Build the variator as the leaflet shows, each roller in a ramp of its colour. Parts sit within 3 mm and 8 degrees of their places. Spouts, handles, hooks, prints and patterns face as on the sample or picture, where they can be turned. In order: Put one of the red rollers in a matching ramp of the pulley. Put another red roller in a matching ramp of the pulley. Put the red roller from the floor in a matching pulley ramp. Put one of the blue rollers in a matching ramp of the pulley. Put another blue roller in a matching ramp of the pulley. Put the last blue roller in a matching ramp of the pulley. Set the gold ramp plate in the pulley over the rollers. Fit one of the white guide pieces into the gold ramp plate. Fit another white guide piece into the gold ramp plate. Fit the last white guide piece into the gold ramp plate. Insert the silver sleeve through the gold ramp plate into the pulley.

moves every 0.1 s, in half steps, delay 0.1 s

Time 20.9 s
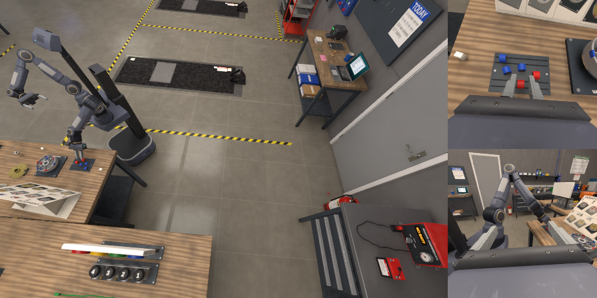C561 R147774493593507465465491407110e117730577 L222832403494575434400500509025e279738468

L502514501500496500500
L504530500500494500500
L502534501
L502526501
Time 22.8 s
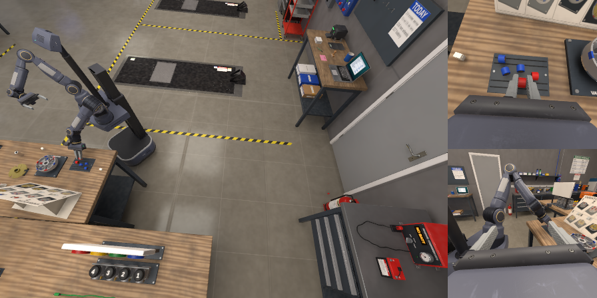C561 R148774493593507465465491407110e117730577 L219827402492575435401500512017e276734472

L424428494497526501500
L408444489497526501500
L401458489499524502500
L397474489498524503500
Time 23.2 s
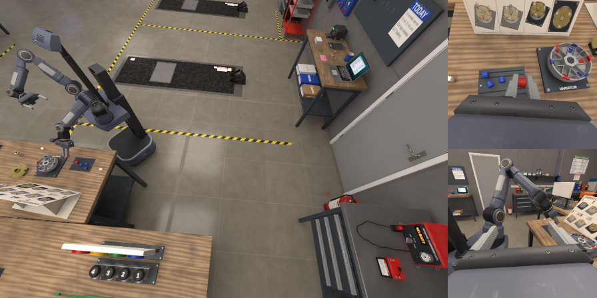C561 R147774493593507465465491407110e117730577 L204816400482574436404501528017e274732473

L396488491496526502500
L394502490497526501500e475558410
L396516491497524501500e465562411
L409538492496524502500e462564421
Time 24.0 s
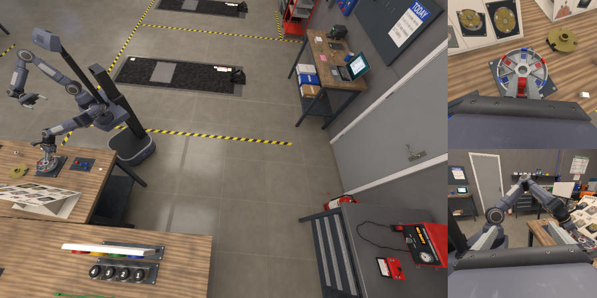C561 R147774493593507465465491407110e117730577 L168823396462572443417500556017e263753443

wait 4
L502498501
hold
hold
L502510501499502502500
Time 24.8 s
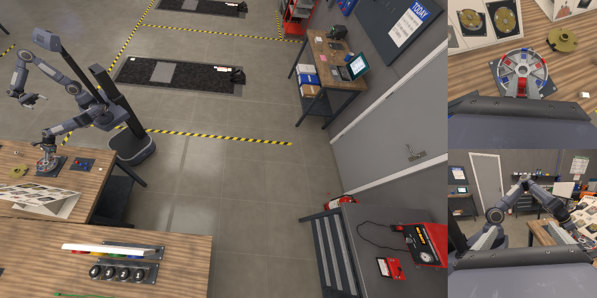C561 R147774493593507465465491407110e117730577 L168823396462572443417500556017e263754443

L501524503
L501530503
L501526503
L502516504
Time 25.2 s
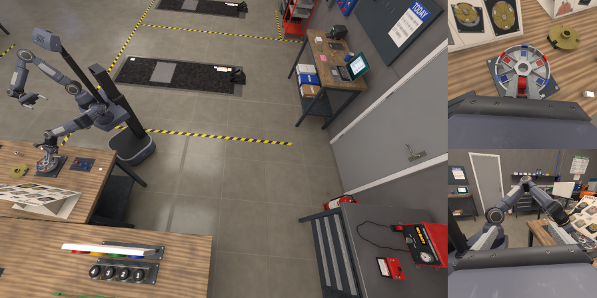C561 R147774493593507465465491407110e117730577 L168828396460572443417500556017e263756441

hold
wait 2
L502498501500500500510
L502498501500500500507
hold
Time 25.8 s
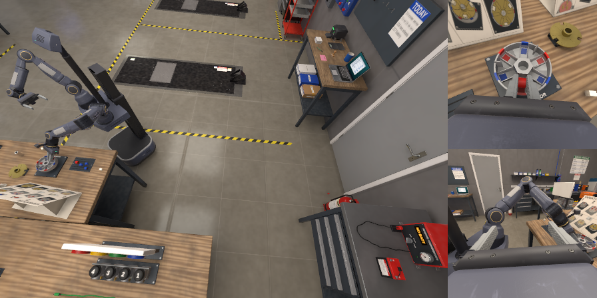C561 R147774493593507465465491407110e117730577 L168829397460572443417499557017e263757440

hold
hold
hold
L499488502
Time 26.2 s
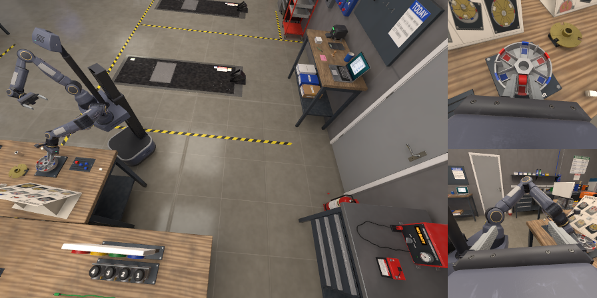C561 R147774493593507465465491407110e117730577 L169829396461572443417500556024e263757440

L499470502
L524460503500492500500
L566466503501478498500e529460541
L599480502501466498500e537458551
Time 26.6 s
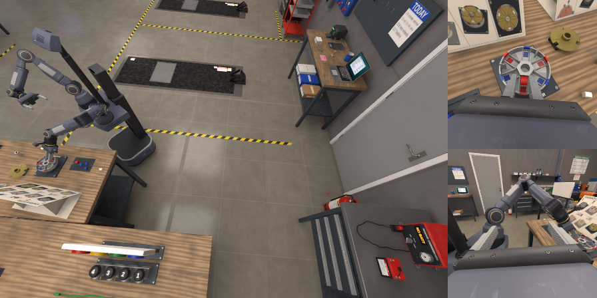C561 R147774493593507465465491407110e117730577 L172824396463572441415500553024e264753443

L611492502501462498500e538460553
L611506502503462499500e531466549
L609518501503464499500e526474542
L604534502504462498500e519488526
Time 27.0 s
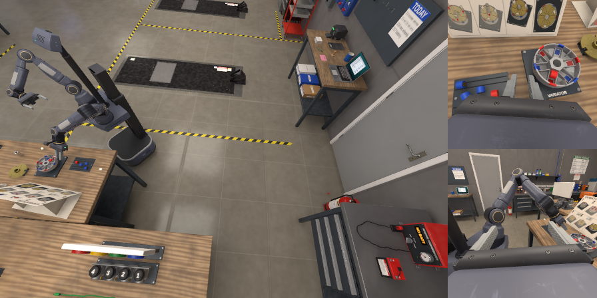C561 R147774493593507465465491407110e117730577 L197824397482573434403499526024e273743457

L597552503504462498500e515508502
L569548502501470498500
L534526502
hold
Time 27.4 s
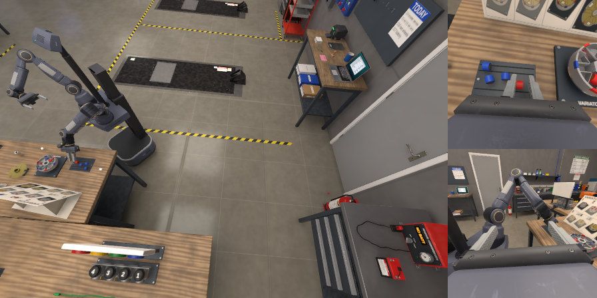C561 R148774493593507465465491407110e117730577 L212833397496574433400500506024e276745456

L501498503
hold
L502506501500498500500
L502522501500496500500
L501530503
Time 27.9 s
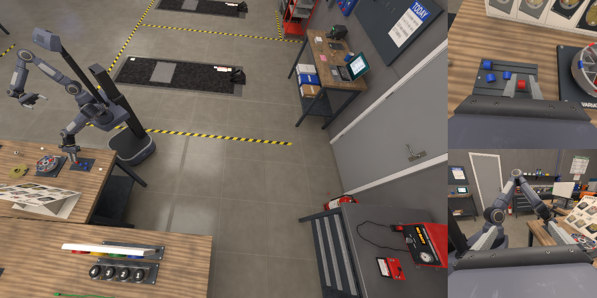C561 R147774493593507465465491407110e117730577 L212834397497574433400500505024e275746456

L501530503
L501520503
hold
hold
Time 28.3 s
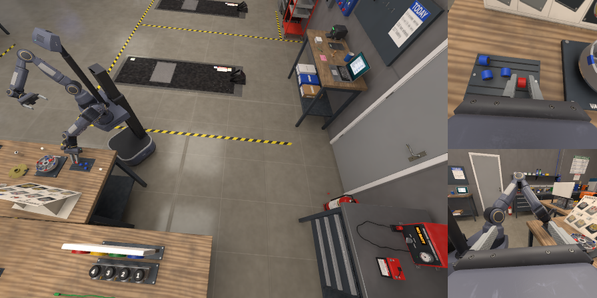C561 R147774493593507465465491407110e117730577 L212839397498574433400500504024e275750451

hold
L502498501500498500488
hold
hold
hold
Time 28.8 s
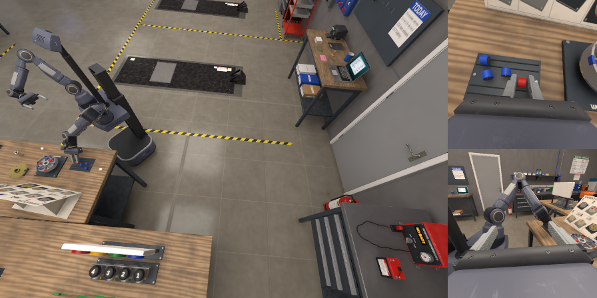C561 R147774493593507465465491407110e117730577 L212839397498574433400500503024e275750451

hold
hold
L501490503
L501476503
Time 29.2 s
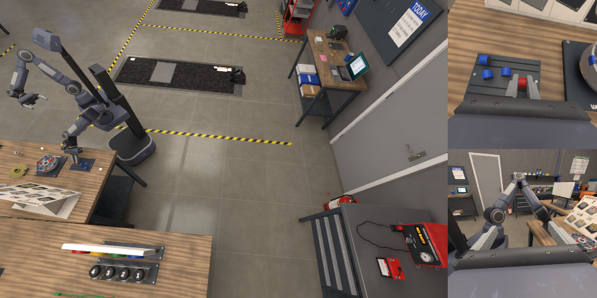C561 R147774493593507465465491407110e117730577 L212839397498575433400500503017e275750451

L499446502499498502500
L496414500499490502500e490448548
L489390498497484501500e481444551
L481388496498484499500e477454542
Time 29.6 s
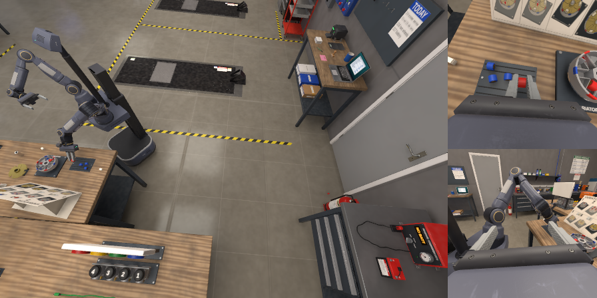C561 R148774493593507465465491407110e117730577 L211823396502574433400500497017e273740460

L471388490498484499500e472470523
L458394484498484499500e470490496
L445408478497484501500e461510464
L431420472496482500500e446524439
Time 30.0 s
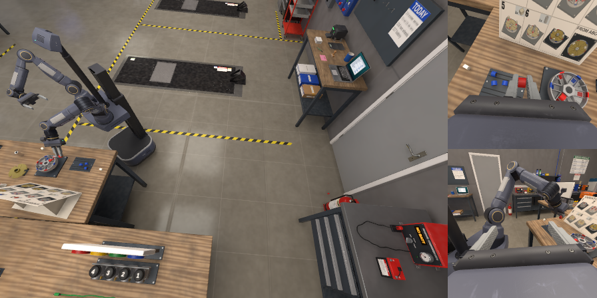C561 R147774493593507465465491407110e117730577 L202801393510573433401500485017e267737461

L417442466496482500500e425536424
L405470464496484500500e405546421
L405506464497484501500e396554428
L410536467496484500500e393558437
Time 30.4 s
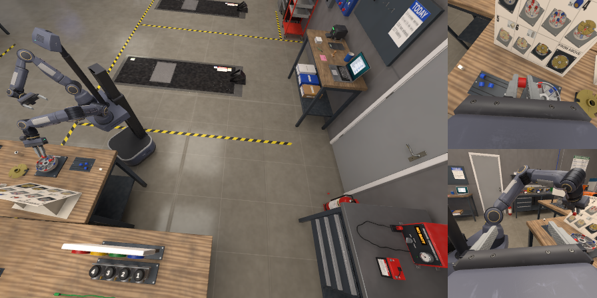C561 R147774493593507464465491407110e117730577 L186794386518572433403500475017e254743449

L423564472496484500500e400562449
L441586478496484500500
L460600485497484501500
L476608493498484499500
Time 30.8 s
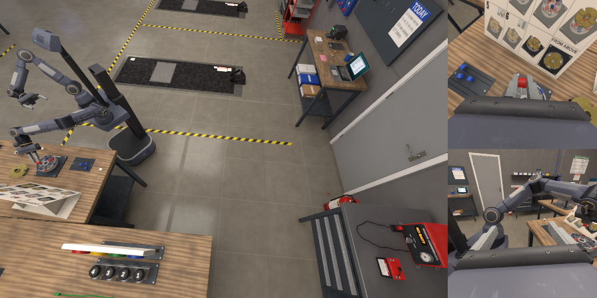C561 R147774493593507465465491407110e117730577 L171809380526571434407500463017e234756438

L490582497498488499500
L497542501
hold
hold
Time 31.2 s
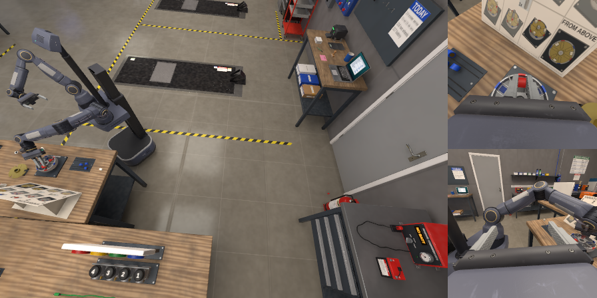C561 R147774493593507465465491407110e117730577 L169823379531570436410500456017e225765434

hold
L502512501
L503524502
L503530502
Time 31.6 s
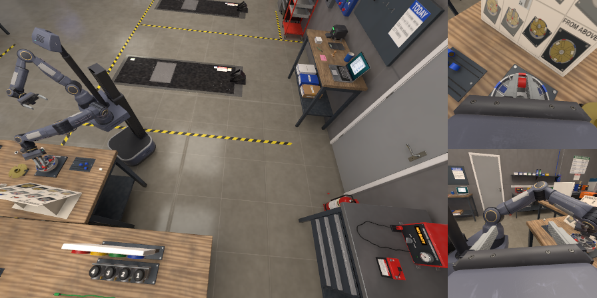C561 R147774493593507465465491407110e117730577 L169826380531570436410500456017e225766433

L501524503
L501514503
L502504501
hold
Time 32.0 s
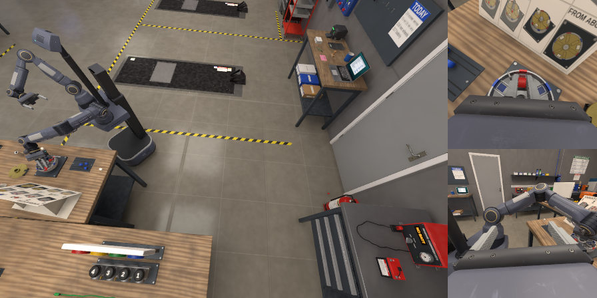C561 R147774493593507465465491407110e117730577 L169829380531570436410500456017e225767433

hold
L501498503500500500510
L501498503500500500507
hold
L502498501
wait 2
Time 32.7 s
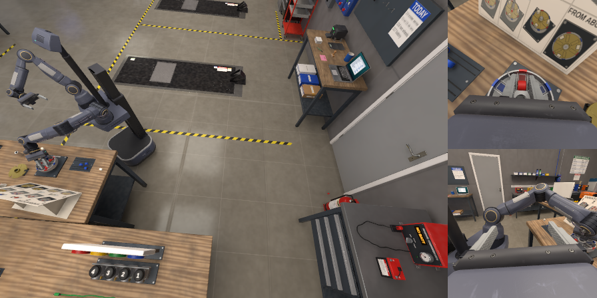C561 R147774493593507465465491407110e117730577 L169829380531570436410500457024e225767433

L502494501
L502478501
L502458504499502502500
L507428511496510500500e525464513
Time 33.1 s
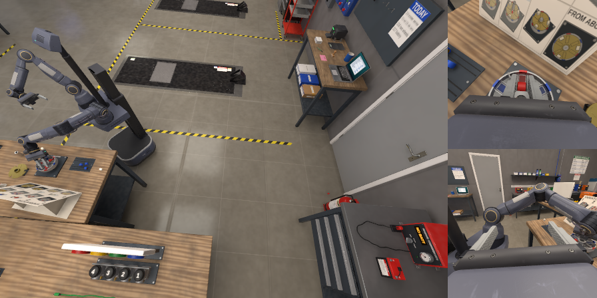C561 R147774493593507465465491407110e117730577 L169828380531570436410500456024e225766433

L515406521492518498500e543448521
L525396532492524498500e559436531
L531400538493524496500
L538406546492524498500
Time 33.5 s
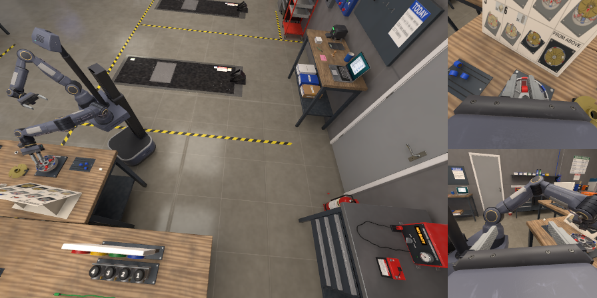C561 R147774493593507465465491407110e117730577 L172810383524567430406499467024e234756437

L544414555492524498500
L550424563492524498500
L555434568492524498500
L557450572493522500500e580436603
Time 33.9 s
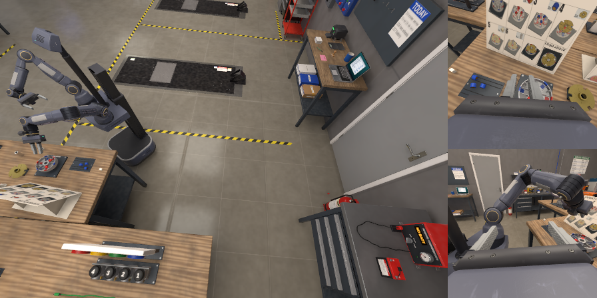C561 R147774493593507465465491407110e117730577 L180792394512562423401500484024e250741450

L560460574493522500500
L551476566494518499500
L541486555496514500500
L535492547496512500500e473448687
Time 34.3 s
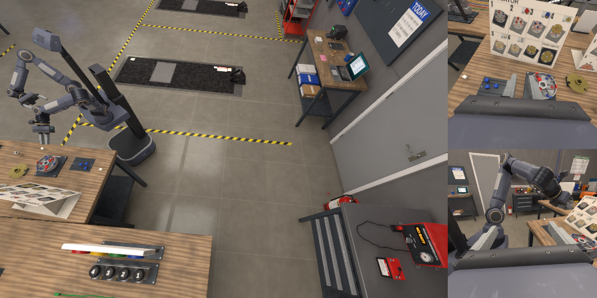C561 R148774493593507465465491407110e117730577 L192784409500558418400500500024e264726478

L539496552496514500500e471470683
L549502565495518501500
L554506565493518503500
L537504543496512502500
